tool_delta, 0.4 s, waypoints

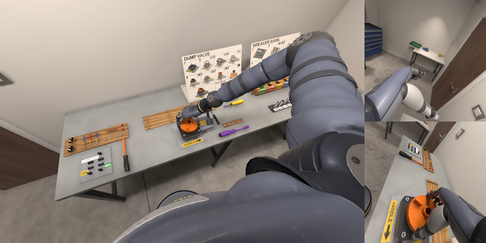R 36 642 397, 0 100 0, -99 0 11, 94, tips 15 -9 124, 21 100 126, 4 100 125, -13 95 122, -27 92 108. L -506 150 99, -65 54 53, 63 0 78, 96, tips 15 12 123, 21 -106 124, 4 -106 125, -13 -107 122, -28 -104 102. Base. Head -22 57. Camera 1614, 0 84 54, 100 0 0

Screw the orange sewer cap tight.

R499501501499500516485t501532503i499483503m500485500r500495501l499503499 L500500500500500500500 B500500500 E501499
